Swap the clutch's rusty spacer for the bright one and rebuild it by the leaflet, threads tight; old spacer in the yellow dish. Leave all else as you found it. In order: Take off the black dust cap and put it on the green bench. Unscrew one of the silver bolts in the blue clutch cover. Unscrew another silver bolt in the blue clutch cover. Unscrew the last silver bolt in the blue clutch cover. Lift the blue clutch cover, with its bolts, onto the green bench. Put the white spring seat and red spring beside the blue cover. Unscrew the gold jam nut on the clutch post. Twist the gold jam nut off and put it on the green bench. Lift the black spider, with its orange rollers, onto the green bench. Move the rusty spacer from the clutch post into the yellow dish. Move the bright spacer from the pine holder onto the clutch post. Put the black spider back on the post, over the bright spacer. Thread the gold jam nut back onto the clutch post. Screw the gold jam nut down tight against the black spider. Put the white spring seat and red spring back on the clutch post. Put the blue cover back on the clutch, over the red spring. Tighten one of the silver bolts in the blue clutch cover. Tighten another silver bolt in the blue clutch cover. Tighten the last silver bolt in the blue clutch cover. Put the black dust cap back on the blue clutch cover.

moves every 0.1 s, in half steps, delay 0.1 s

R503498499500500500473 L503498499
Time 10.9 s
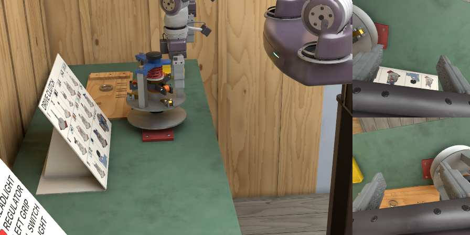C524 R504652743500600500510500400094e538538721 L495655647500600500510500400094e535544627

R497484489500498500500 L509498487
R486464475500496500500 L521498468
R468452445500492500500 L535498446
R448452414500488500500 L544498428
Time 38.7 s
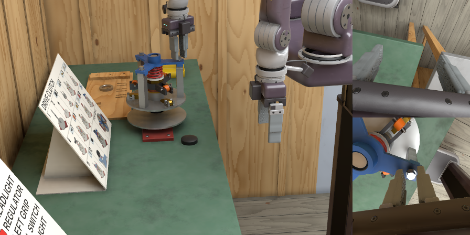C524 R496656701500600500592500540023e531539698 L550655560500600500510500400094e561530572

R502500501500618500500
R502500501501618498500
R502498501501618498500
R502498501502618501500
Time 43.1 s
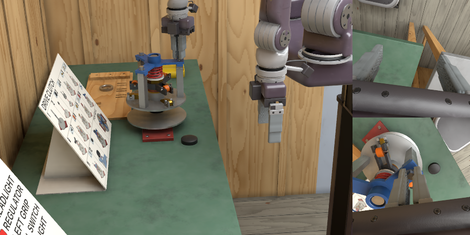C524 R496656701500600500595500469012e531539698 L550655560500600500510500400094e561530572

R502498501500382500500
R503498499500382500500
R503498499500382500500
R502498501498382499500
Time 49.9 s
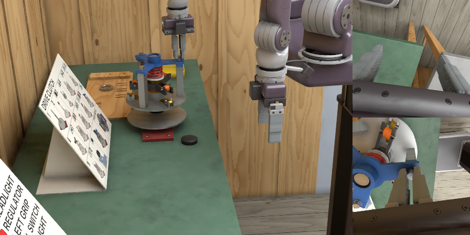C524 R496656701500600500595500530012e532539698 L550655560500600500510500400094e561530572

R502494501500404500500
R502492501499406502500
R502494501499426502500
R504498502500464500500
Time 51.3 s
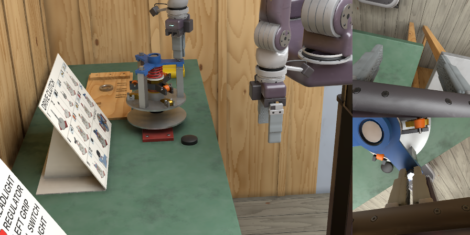C524 R496655701500600500537500593012e532539698 L550655560500600500510500400094e561530572

hold
hold
hold
R502490501499508502500
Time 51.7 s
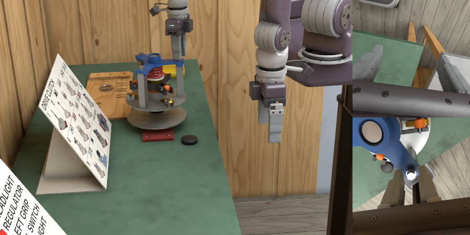C524 R496655701500600500537500593027e532539698 L550655560500600500510500400094e561530572

R500474500499526502500
R496468495500554500503
R489474490501584498500
R483482489500604500500
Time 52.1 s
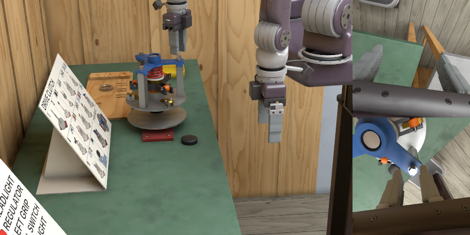C524 R495650700500600500569500572030e534536697 L550655560500600500510500400094e561530572

R480486487500612500500
R478488486500614500500
R477492484500614500500
R477494484500612500500
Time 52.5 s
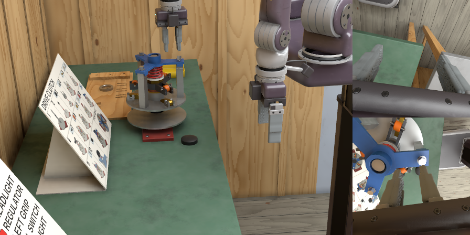C524 R490648698500600500600500507030e534536696 L550655560500600500510500400094e561530572

R477494484500612500500
R479496484500612500500
R478498486500612500500
R477498484500612500500
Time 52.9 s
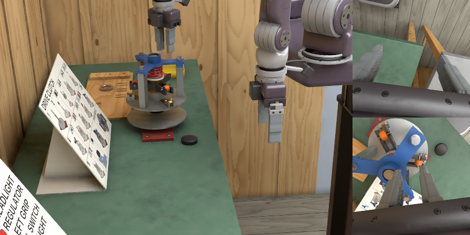C524 R485647694500600500573500431030e531537694 L550655560500600500510500400094e561530572

R477498484500612500500
R477498484502612501500
R479498484502612501500
R479500484499612502500
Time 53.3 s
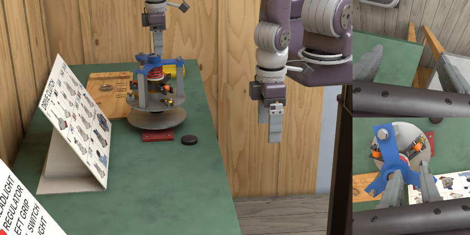C524 R480647690500600501498501400030e528540692 L550655560500600500510500400094e561530572

R476502485499612502500
R476502485499612502500
R477502484500612500500
R479504484500612500500
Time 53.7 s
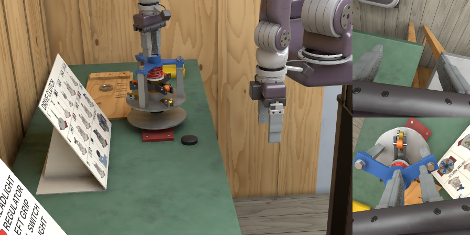C524 R474648686501600500418500443030e524543690 L550655560500600500510500400094e561530572

R479506484502612501500
R478508486501614503500
R480510487501612503500
R483512489499602502500
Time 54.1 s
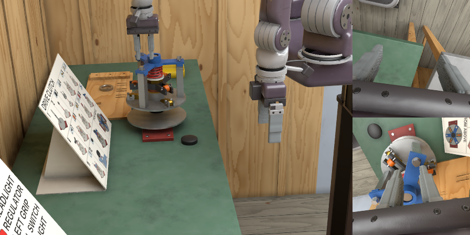C524 R469650683500600500401500512030e521546688 L550655560500600500510500400094e561530572

R490514493500588500500
R496512495500562500500
R500506500501528503500
hold
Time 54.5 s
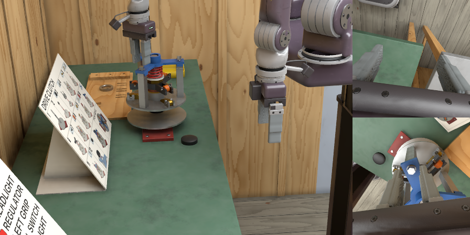C524 R467653682501600500422500563030e519549687 L550655560500600500510500400094e561530572

R502496501500500500500
hold
hold
hold
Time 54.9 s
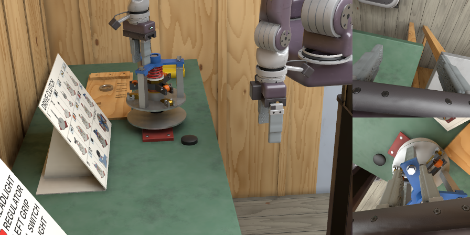C524 R467652682500600500423500563030e519549687 L550655560500600500510500400094e561530572

R502506501499480502494
R503514504499462502500
R503518504500468500500
R502518501500480500500
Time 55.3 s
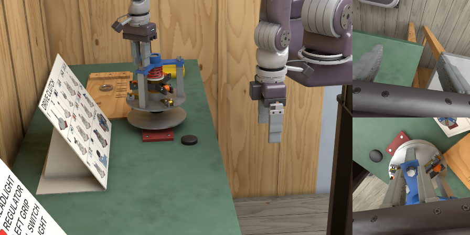C524 R467655682500600500413500549024e518550687 L550655560500600500510500400094e561530572

R502514501
R502504501499498502476
hold
R502498501500500500500
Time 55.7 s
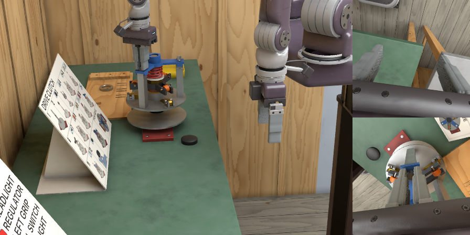C524 R467657682499600500410500544012e517552687 L550655560500600500510500400094e561530572

hold
R502498501500492500500
R502498501500454500500
R502498501500412500500
R502496501500392500500
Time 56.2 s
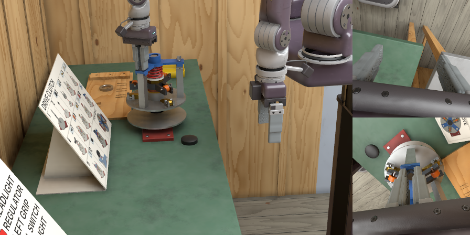C524 R467657682500600500403500522012e517552687 L550655560500600500510500400094e561530572

R504496502498388499500
R504496502498388499500
R504496502500388500500
R504496502500388500500
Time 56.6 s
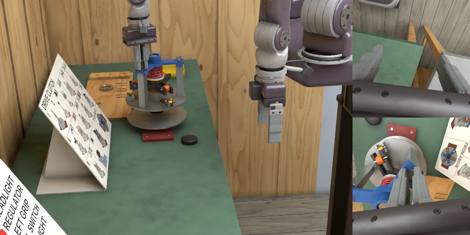C524 R467657682500600500412500452012e517552687 L550655560500600500510500400094e561530572

R504498502500388500500
R504498502500388500500
R504498502500388500500
R504498502500388500500
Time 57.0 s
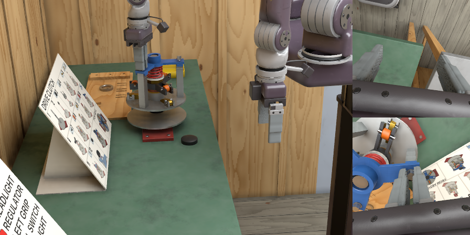C524 R467657682500600500476500403012e517552687 L550655560500600500510500400094e561530572

R504498502500388500500
R504498502500388500500
R503498504500388500500
R503498504498386499500
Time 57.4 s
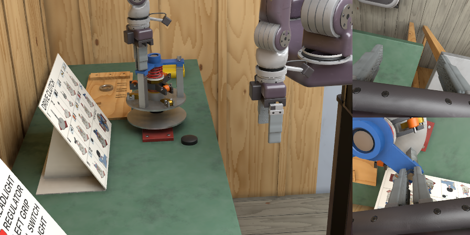C524 R467657682499600500564500423012e517552687 L550655560500600500510500400094e561530572

R503498504498388499500
R503498504500388500500
R503498504499388502500
R503498504499388502500
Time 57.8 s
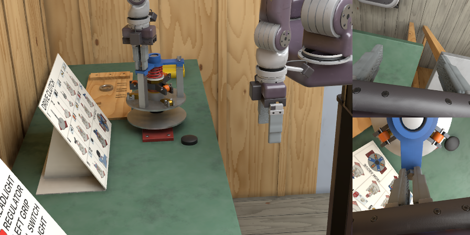C524 R467657682500600500599500486012e517552687 L550655560500600500510500400094e561530572

R503498504500388500500
R503498504502388501500
R503498504499386502500
R501498503499388502500
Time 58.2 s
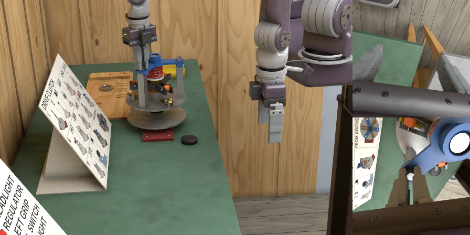C524 R467657682500600500570500571012e517552687 L550655560500600500510500400094e561530572

R501498503499396502500
R501498503500434500500
hold
R501498503500496500500
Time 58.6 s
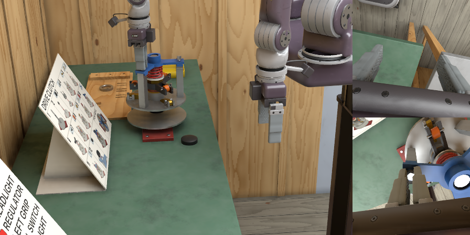C524 R467657682500600500519500598012e517552687 L550655560500600500510500400094e561530572

hold
hold
R501496503499500502511
hold
